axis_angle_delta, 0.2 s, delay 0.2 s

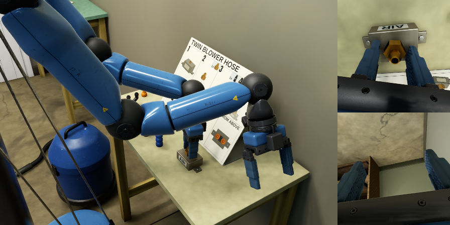R 570 -431 184, 4 -46 -89, 100 7 0, 94. L 493 -126 54, 0 0 -100, 12 99 0, 42. Camera 118 -890 779, 30 77 -56, 93 -37 -1

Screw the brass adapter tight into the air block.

right position: 0.0 0.0 0.0
left position: -0.1 0.0 -0.1; rotation: 0.00 0.00 1.00 51.5
